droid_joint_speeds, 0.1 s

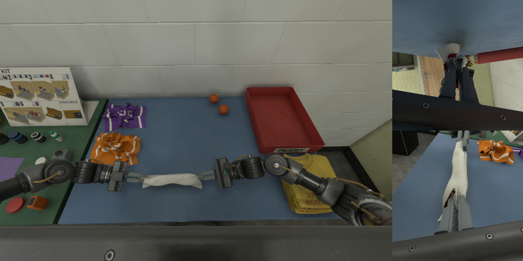R joints 23 36 -58 105 -41 3 6, 351 -19 866, -3 92 -40, 92 18 34, 5. L joints 23 61 -65 104 -30 27 3, 345 214 865, 3 -92 -40, 93 -13 34, 7. Torso joints 824. Base. Head 0 54. Camera 123 0 1510, 58 0 -81, 0 -100 0

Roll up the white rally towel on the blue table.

[-0.01, 0.02, 0.02, 0.10, 0.00, -0.13, 0.15, 0.96, 0.00, 0.00, 0.00, 0.01, 0.00, -0.01, 0.00, 0.94, 0.000, 0.000, 0.000, 0.00, 0.00, 0.00]
